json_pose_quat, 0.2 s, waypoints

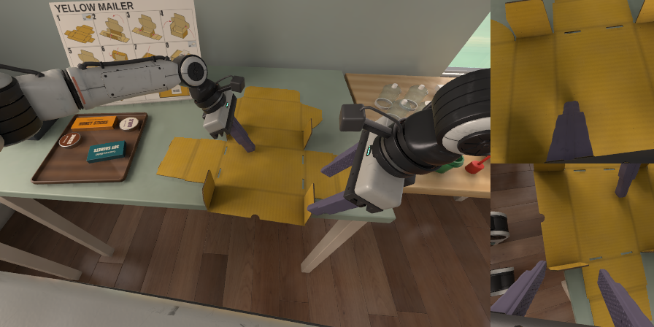R 382 -108 110, 21 27 -94, 94 -31 13, 80. L 554 60 19, 4 -50 -86, -100 -5 -2, 0. Base. Head 8 53. Camera 141 11 483, 60 9 -79, 15 -99 0
{"right": {"position": [0.382, -0.108, 0.110], "rotation": [0.045, -0.791, -0.586, -0.167], "gripper": 0.080}, "left": {"position": [0.554, 0.060, 0.019], "rotation": [0.175, 0.697, -0.668, 0.194], "gripper": 0.000}, "base": [0.000, 0.000, 0.000], "head": [0.148, 0.919]}

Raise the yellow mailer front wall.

{"right": {"position": [0.380, -0.077, 0.104], "rotation": [0.046, -0.723, -0.661, -0.195]}, "left": {"position": [0.550, 0.057, 0.005], "rotation": [0.178, 0.698, -0.669, 0.187], "gripper": 0.001}, "base": [0.000, 0.000, 0.001], "head": [0.147, 0.919]}
